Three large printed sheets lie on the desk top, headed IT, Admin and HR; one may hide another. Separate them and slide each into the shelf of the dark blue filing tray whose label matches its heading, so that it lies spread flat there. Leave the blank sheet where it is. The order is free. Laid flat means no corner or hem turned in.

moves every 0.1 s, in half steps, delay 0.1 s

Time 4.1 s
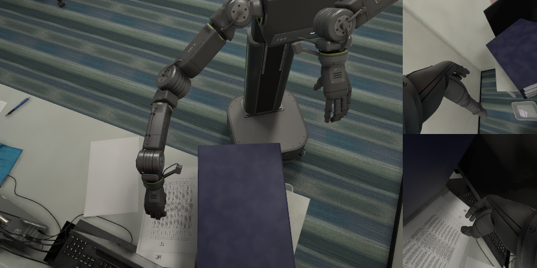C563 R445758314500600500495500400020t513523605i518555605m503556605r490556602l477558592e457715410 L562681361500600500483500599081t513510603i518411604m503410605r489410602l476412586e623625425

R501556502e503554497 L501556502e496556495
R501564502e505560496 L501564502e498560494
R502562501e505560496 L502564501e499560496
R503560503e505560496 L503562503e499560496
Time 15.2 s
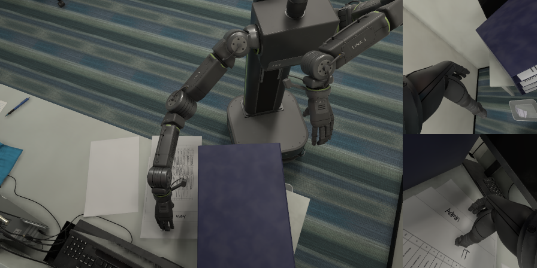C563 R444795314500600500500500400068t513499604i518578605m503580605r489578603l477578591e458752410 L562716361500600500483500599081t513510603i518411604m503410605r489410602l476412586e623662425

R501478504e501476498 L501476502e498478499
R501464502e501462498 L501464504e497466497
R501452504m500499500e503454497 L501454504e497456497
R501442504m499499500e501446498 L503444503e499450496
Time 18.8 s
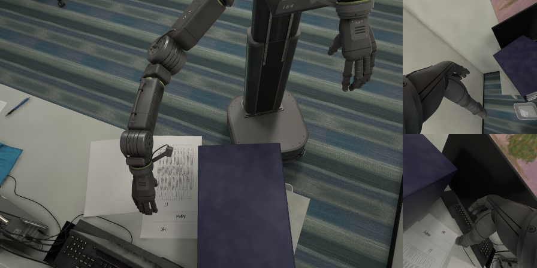C563 R444724314500600500500500400066t512500604i518578605m503578605r489578603l477578591e458681410 L562644361500600500483500599081t513510603i518411604m503410605r489410602l476412586e623590425

hold
hold
R502498506501500502500
R493508512503498510500
R479526527509496524500
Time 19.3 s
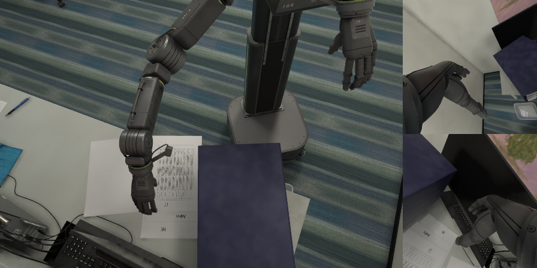C563 R444724314500600500500500400066t512500604i518578605m503578605r489578603l477578591e458680410 L562644360500600500483500599081t513510603i518411604m503410605r489410602l476412586e623589425

R456552547518490545500
R434576572527480567500
R412590595536468592500e478514544
R397594617544454610500e471516557
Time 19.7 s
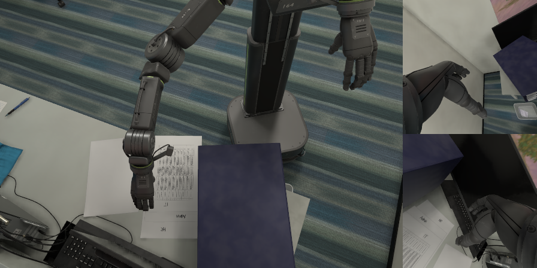C563 R438731319480598507504508400066t512500604i518578605m503578605r489578603l477578591e456681413 L562644360500600500483500599081t513510603i518411604m503410605r489410602l476412586e623589425

R391590631553440626500
R402580638559422633500
R423572640564404635500
R457566640569386632500
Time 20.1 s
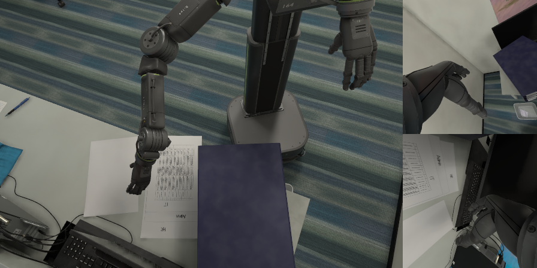C563 R419744338424563514516540410066t512500604i518578605m503578605r489578603l477578591e450682423 L562644361500600500483500599081t513510603i518411604m503410605r489410602l476412586e623589425

R494570646574372620500
R534576655576362607500
R568584670577358588500
R592586689576360567500
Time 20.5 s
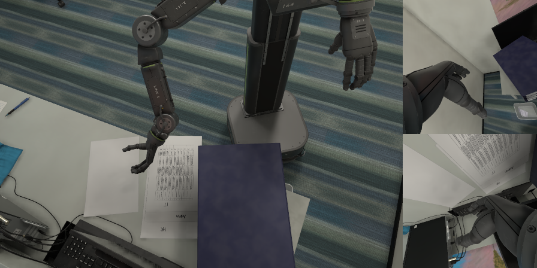C563 R414754359406503466521583448066t512500604i518578605m503578605r489578603l477578591e444678435 L562644361500600500483500599081t513510603i518411604m503410605r489410602l476412586e623589425

R606580708573366549500
R609568718568378532500
R604550713562394517500
R590530694552412507500
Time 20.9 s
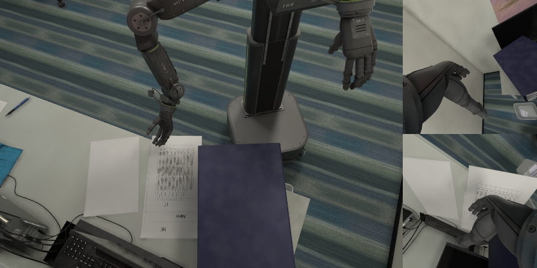C563 R430767387453505412511599499066t512500604i518578605m503578605r489578603l477578591e439670443 L562644361500600500483500599081t513510603i518411604m503410605r489410602l476412586e623589425

R572514662542432502500
R552504618529452500500
R532500572516472499500
hold
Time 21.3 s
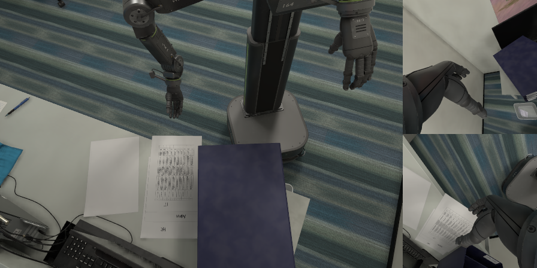C563 R445772417495529405501596529066t512500604i518578605m503578605r489578603l477578591e437664445 L562644361500600500483500599081t513510603i518411604m503410605r489410602l476412586e623589425

R508498512502494499500
R503498503
hold
hold
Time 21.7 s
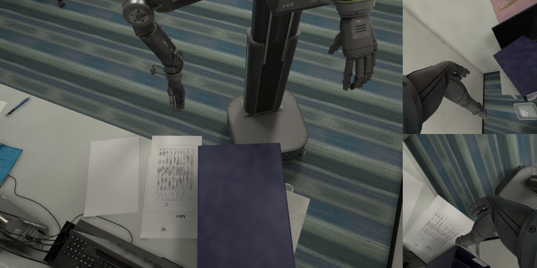C563 R446772419499531405500595531066t512500604i518578605m503578605r489578603l477578591e437663445 L562644360500600500483500599081t513510603i518411604m503410605r489410602l476412586e623589425

hold
hold
hold
R502500499
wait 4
L501500502500502500500
L496506499501504502500
L490516495499510504500e504518480
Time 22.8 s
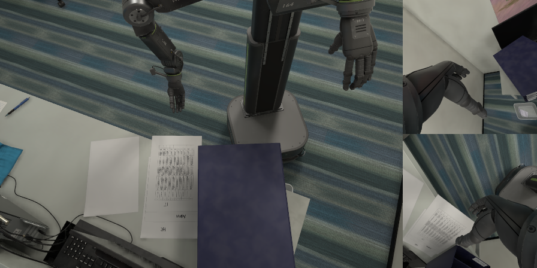C563 R446772419499531405500595531066t512500604i518578605m503578605r489578603l477578591e437664445 L562644361500600500483500599081t513510603i518411604m503410605r489410602l476412586e623589425

L483526491500516506500e512528469
L475538485498524509500e518542457
L467546481498530513500e524552449
L460556479497536518500e528568441
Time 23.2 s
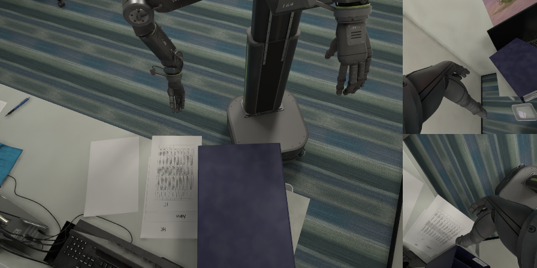C563 R446772419499531405500595531066t512500604i518578605m503578605r489578603l477578591e437664445 L559648358497600500493500600081t513510603i518411604m503410605r489410602l476412586e625595419

L452562481494542523500e535582435
R501498502 L447566483492546528500e538600432
L443568484489548533500e542616431
L442568486486548538500e543634435
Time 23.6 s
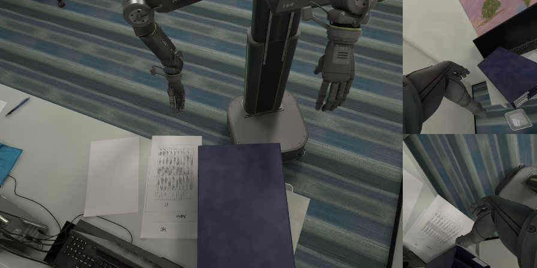C563 R446772419499531405500595531066t512500604i518578605m503578605r489578603l477578591e437664445 L552657355488599500512502599081t513510603i518411604m503410605r489410602l476412586e629604411

L442566488482548543500e545650441
L447562489479546548500e544664451
L456560492474542552500e546682465
L469560493470536553500e547694482
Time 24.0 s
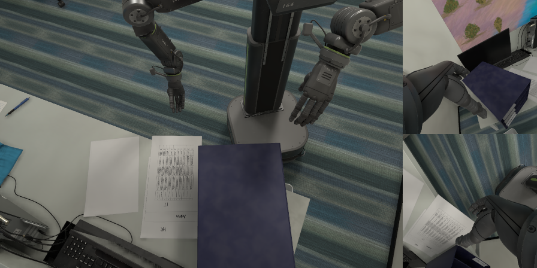C563 R446772419499531405500595531066t512500604i518578605m503578605r489578603l477578591e437663445 L540668352464593497538517591081t513510603i518411604m503410605r489410602l476412586e638633400

L485564492466530554500e542704502
L503572491464522555500e539710524
L521584494463514551500e535710548
L536600502462508547500e530708572
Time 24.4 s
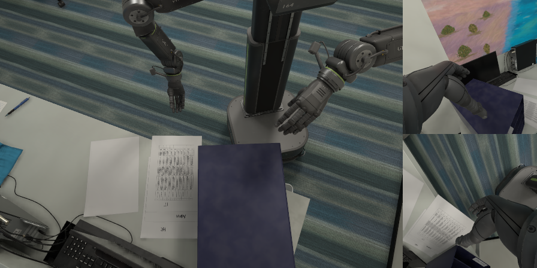C563 R446772419499531405500595531066t512500604i518578605m503578605r489578603l477578591e437663445 L536676350441581492544540580081t513510603i518411604m503410605r489410602l476412586e643656400

L550616512462502539500e526700594
L559630530461498530500e521688617
L566644547461494522500e518672635
L571654569462494513500
